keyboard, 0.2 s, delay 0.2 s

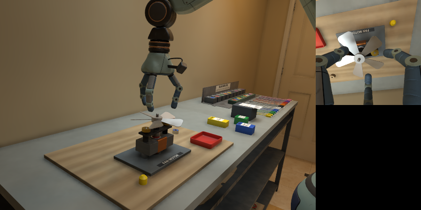R 4 158 664, 1 100 0, -98 0 -22, 81, tips 0 -55 146, 38 22 145, -40 23 146. Base. Camera 353, 2 24 97, 100 -7 0

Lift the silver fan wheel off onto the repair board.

> f1 w3 x31 thumb 0 8 -7 index 1 1 0 middle 6 -3 -3
